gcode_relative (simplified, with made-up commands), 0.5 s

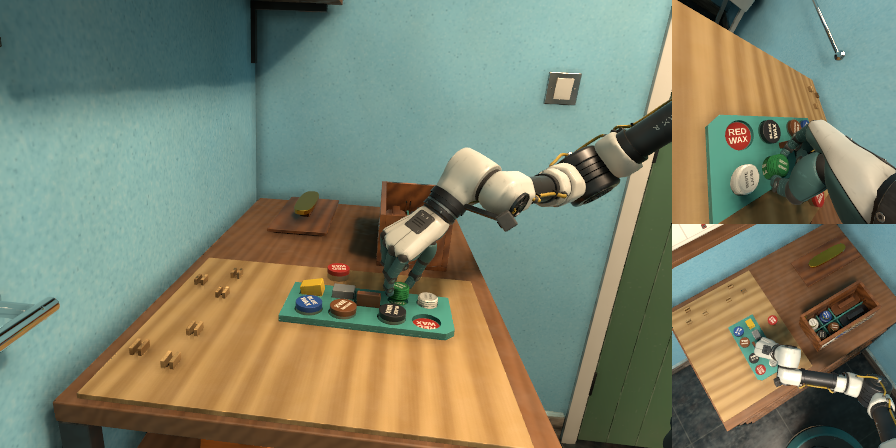R 452 -500 48, -1 -25 -97, 100 -2 0, 17, tips 14 24 124, 15 68 125, 6 45 63, -10 43 56, -22 42 51. Base. Camera 980 -19 395, -59 -74 -32, -79 61 5

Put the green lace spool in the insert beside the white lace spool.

G91 G1 X-1.3 Y-1.2 Z-8.9 A-0.3 B-0.6 C0.5 S2.2
